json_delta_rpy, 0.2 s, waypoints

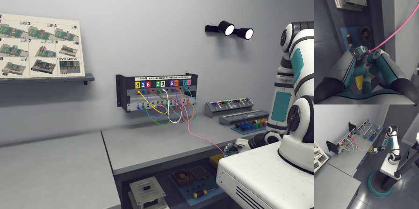R 446 -149 813, 67 32 -67, 51 -85 11, 6, tips 0 -9 149, -14 4 114, 4 8 146, -8 12 148, 21 7 89. Base. Camera -106 509 1308, 88 -40 -27, -41 -91 2

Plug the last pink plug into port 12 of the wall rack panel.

{"arm": {"position": {"x": -2.6, "y": -2.6, "z": 12.9}, "rotation": {"roll": -8.5, "pitch": 5.3, "yaw": 1.8}, "grip": 0.00, "thumb": {"thumb_x": 0.0, "thumb_y": 19.7, "thumb_z": -12.8}, "index": {"index_x": -4.5, "index_y": 2.0, "index_z": -7.1}, "middle": {"middle_x": -7.5, "middle_y": -12.8, "middle_z": -9.3}, "ring": {"ring_x": 8.0, "ring_y": -12.6, "ring_z": -8.4}, "little": {"little_x": -0.2, "little_y": -1.1, "little_z": 4.2}}, "base": {"forward": 0.4, "left": 0.0, "turn_left": 0.0}}
